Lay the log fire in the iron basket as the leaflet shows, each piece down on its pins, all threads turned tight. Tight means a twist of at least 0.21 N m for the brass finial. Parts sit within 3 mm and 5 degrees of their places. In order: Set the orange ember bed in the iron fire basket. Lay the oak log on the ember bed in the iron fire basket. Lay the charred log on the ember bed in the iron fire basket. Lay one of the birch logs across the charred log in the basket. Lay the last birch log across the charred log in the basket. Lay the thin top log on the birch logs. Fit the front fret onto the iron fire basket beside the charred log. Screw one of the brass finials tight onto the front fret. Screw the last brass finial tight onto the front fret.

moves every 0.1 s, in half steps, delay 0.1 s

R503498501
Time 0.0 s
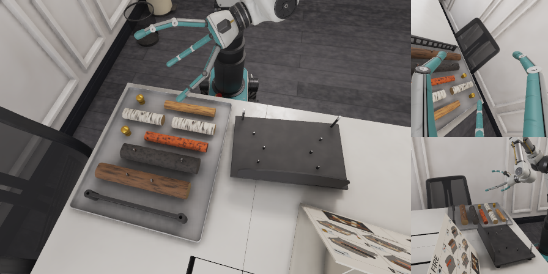C562 R468603355411534468458473587175t500404700i583548700m417548700e478508391

B504503500
B514511500
B527521500
B537529500
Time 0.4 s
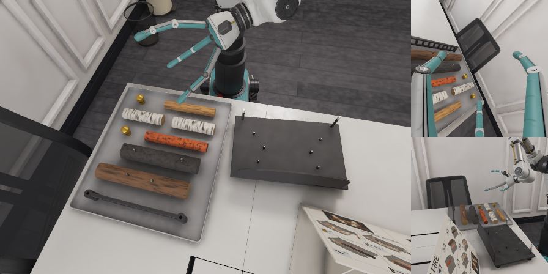C562 R470603350412534468458473587175t500404700i583548700m417548700e482508385

B542532500
B542531500
B535526500
B523516500
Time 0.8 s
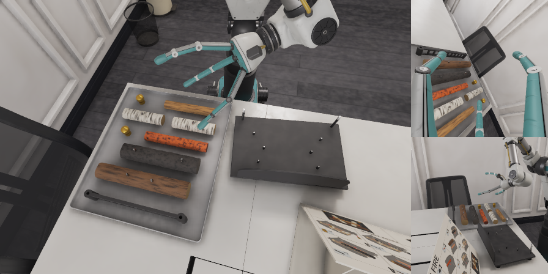C562 R483603333411533468458473587175t500404700i583548700m417548700e492508370

B509506500
hold
hold
hold
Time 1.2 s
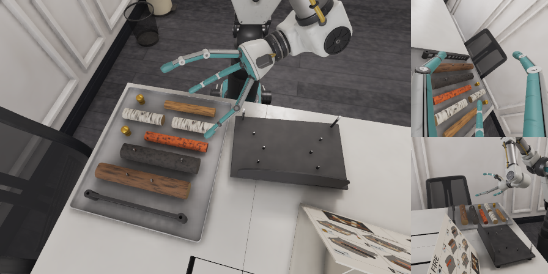C562 R484602329411534468458473587175t500404700i583548700m417548700e494507364

hold
hold
hold
hold
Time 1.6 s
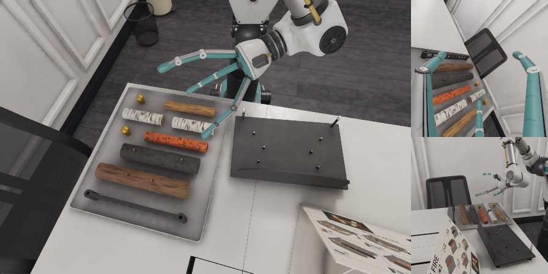C562 R483603329412534468458473587175t500404700i583548700m417548700e494508364

hold
hold
Rt500502500i498499500m502499500
Rt500507500i493496501m507496501
Rt500525505i477487506m523487506
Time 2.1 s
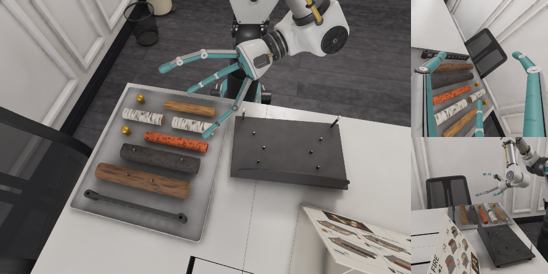C562 R484603329411534468458473587175t500406700i582547700m418547700e494508364

Rt500529506i475486506m525486506
Rt500528504i476486504m524486504
Rt500519500i484491500m516491500
Rt500513499i489494499m511493499
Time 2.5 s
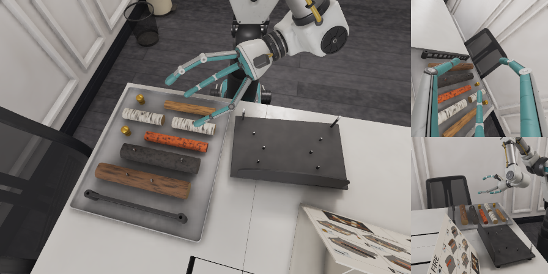C562 R484603329411534468458473587107t500441705i552530706m448530706e494508364

Rt500511498i491495498m509495498
Rt500511497i491495497m509495497
Rt500510497i492495497m508495497
Rt500509497i492495497m508495497
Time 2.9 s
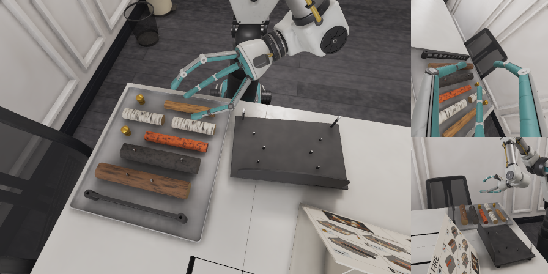C562 R484603329411534468458473587075t500457702i538522703m462522703e494508364

Ri494496497m506496497
Rm504498498
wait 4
R506496505
hold
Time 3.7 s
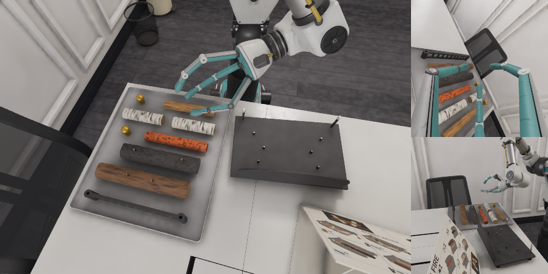C562 R484603329411534468458473587059t500464700i531518699m469518699e494508364

hold
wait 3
R503498501502500499500
R503504503506498498500
R505510503514494498500
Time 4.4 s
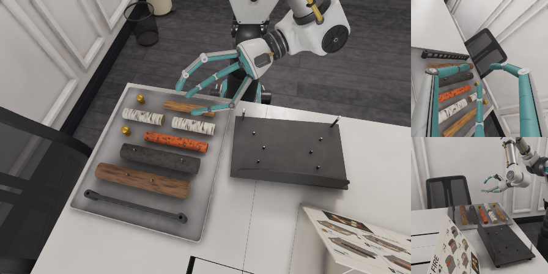C562 R484603329412534468458473587059t500464700i531518699m469518699e495508364

R506520505523490495500e465514484
R508528506534486494500e451520478
R511536507543480490500e435528473
R511544509551476488500e423534470
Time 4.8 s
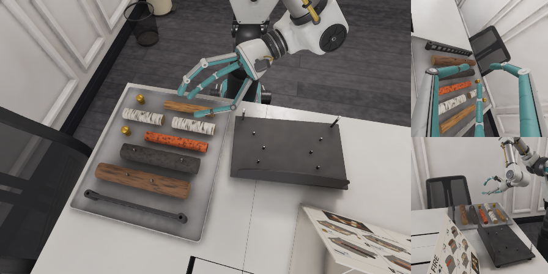C562 R485606330414541468453463580059t500464700i531518699m469518699e491509363

R516548512558470484500e411540470
R517552514564464482500e398548469
R519554513567456479500e386558471
R517554514568450476500e376570474
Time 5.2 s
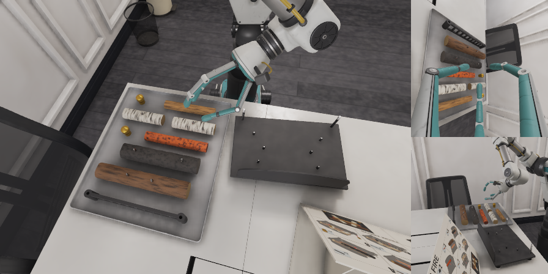C562 R488615331423557470438446557059t500464700i531518699m469518699e478514359

R517552514567444474500e368576481
R514550512565440473500e362584489
R512546511560434472500e357592499
R506542506556432472500e356598510
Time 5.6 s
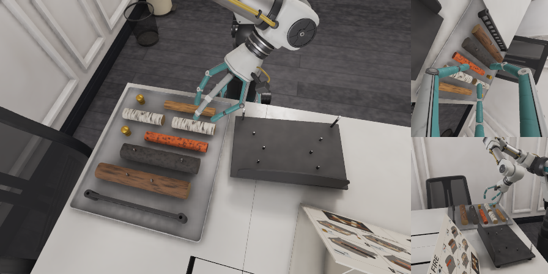C562 R492626333444579475418444509059t500464700i531518699m469518699e453528355

R501536504550428472500e356602523
R492532502542426472500
R483526499534426475500e360610549
R474520498526428477500e366610559
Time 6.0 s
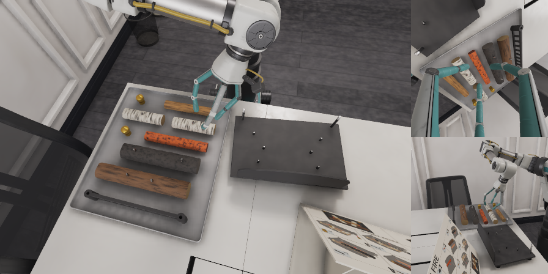C562 R492633334466592479416460464059t500464700i531518699m469518699e432543360

R465518496519430479500e372608572
R455516496512432484500e384598583
R448512494507436487500e394586590
R440508496502440493500e404578595
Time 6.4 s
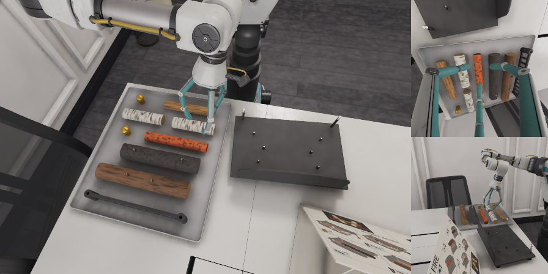C562 R488636333482596479429472436059t500464700i531518699m469518699e418555368

R436506495499444496500e413566601
R432504498496450499500e423558602
R434504502495454504500e436548596
R436504504494460506500e445540591
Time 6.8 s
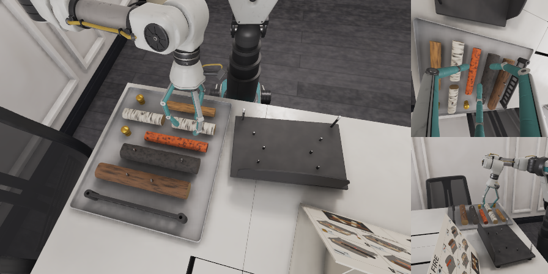C562 R479637332492596474450474418059t500464700i531518699m469518699e404566382

R440502504494464508500e455530583
R445500505494470508500e462524577
R453498504496476508500e472518563
R464498505496482508500e478514551
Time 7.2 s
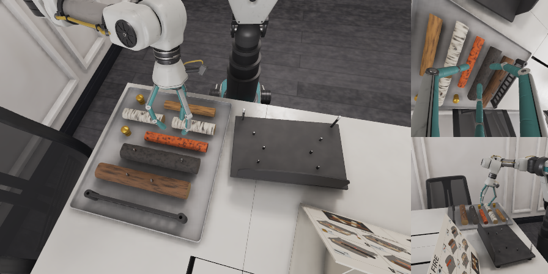C562 R468638332494595470469469410059t500464700i531518699m469518699e396572397

R476498503497488505500
R487498504
R494498502499496503500
hold
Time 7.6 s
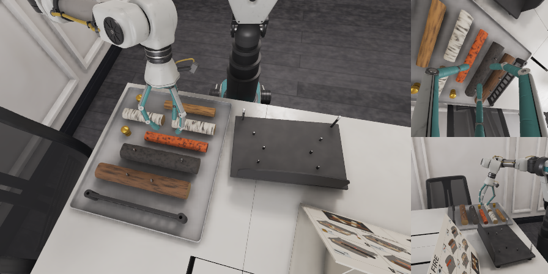C562 R465638333493595468474468409059t500464700i531518699m469518699e394573401

hold
hold
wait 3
R501516496508500498500
R499538490514500498500
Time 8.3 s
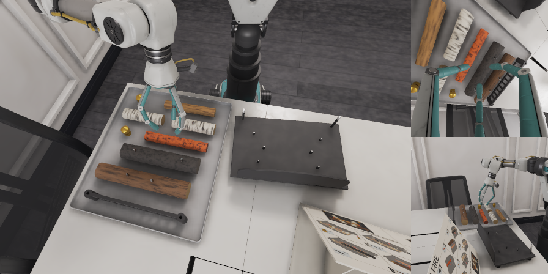C562 R465638333493595468475467409059t500464700i531518699m469518699e394573401

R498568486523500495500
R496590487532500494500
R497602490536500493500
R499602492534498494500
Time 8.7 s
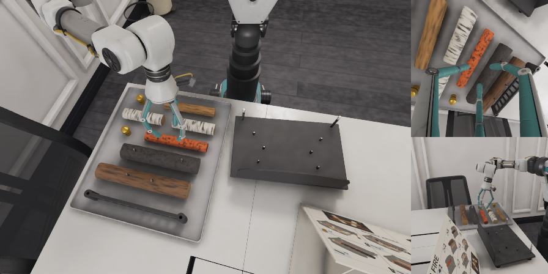C562 R464648331496598481474480405059t500464700i531518699m469518699e395576398

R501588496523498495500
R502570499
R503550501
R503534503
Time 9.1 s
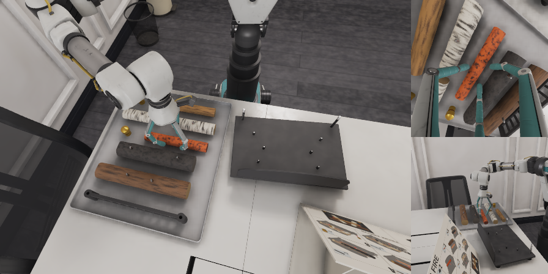C562 R464662331499600493475493403059t500464700i531518699m469518699e398582394

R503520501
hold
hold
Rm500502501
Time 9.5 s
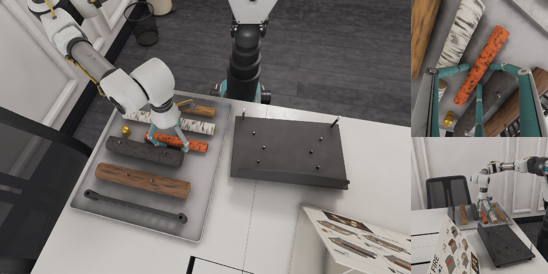C562 R464666331499600493475493403058t500464700i531518699m469517699e398584393

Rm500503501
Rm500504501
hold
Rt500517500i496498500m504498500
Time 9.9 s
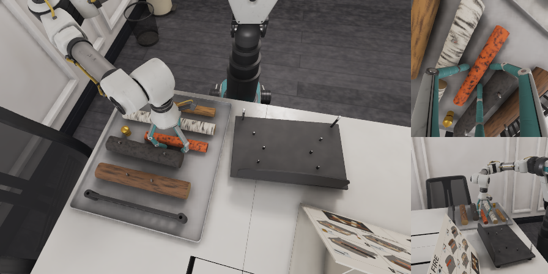C562 R464666331499600493475493403059t500464700i531518699m469519700e398584393

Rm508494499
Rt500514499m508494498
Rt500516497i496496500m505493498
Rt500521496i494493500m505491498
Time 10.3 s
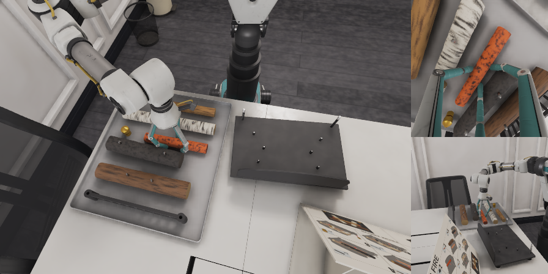C562 R464666331499600493475493403048t500476701i529519700m473518700e398584393

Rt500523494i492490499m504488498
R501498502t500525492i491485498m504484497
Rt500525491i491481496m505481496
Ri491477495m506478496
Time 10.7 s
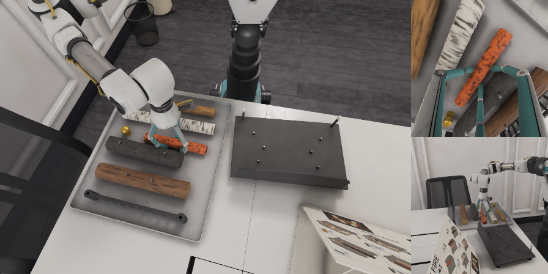C562 R464666331499600493475493403046t500479701i527520700m472519700e398584394

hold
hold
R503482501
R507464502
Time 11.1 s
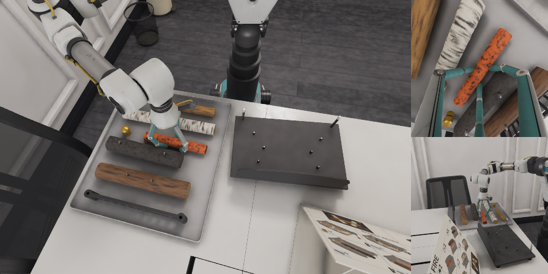C562 R464666331499600493475493403046t500477701i527518700m472516700e398584394

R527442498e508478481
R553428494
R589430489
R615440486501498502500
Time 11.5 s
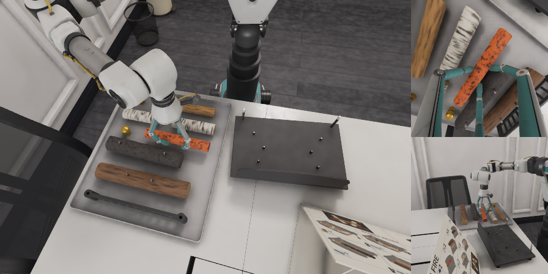C562 R468658330499600493475493403046t500477701i527518700m472516700e399581391

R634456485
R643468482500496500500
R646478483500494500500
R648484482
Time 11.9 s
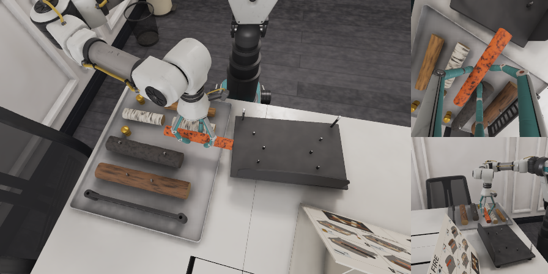C562 R491651327498600494477493403046t500477701i527518700m472516700e413581371

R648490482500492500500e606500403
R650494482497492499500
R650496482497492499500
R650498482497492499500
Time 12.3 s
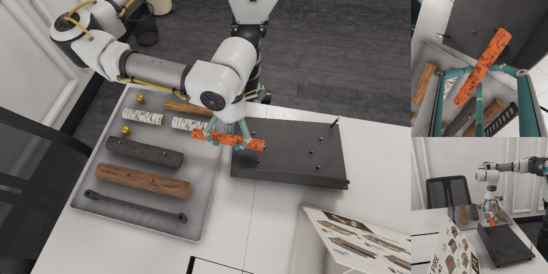C562 R511650324499600494480493402046t500477701i527518700m472516700e426581359

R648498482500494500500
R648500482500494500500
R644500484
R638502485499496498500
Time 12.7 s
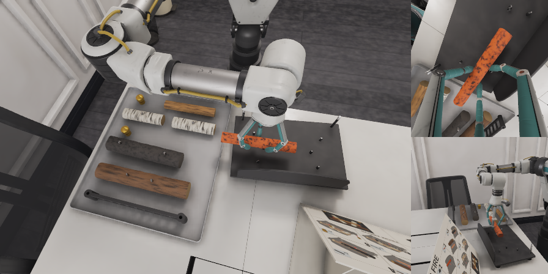C562 R536651320499600494484494402046t500477701i527518700m472516700e451581345

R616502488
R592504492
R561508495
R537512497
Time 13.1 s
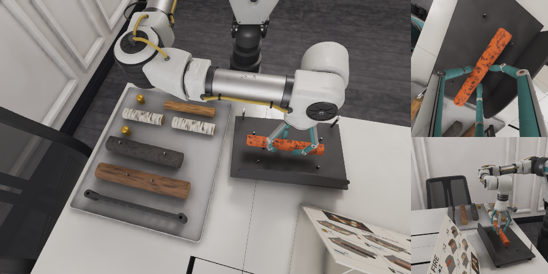C562 R551651318499600494485494401046t500477701i527518700m472516700e463582342

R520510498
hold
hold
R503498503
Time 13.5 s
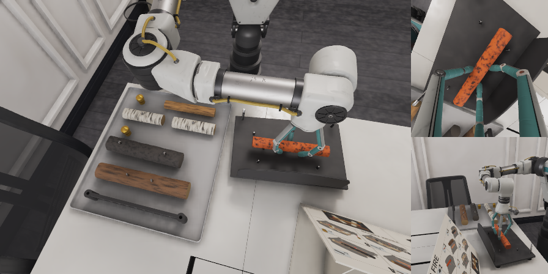C562 R554653318500600494485494401046t500477701i527518700m472516700e467582341

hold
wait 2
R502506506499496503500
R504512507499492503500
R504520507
